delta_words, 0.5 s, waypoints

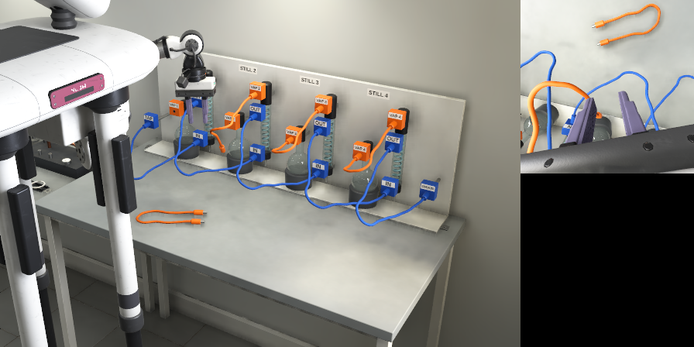R -179 725 1826, 5 100 -7, -99 5 9, 32. Base. Camera 999, 0 44 90, 100 -1 0

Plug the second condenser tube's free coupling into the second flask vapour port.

R right 29 down 49 away 97 tipnear 10 ccw 12 tipright 12
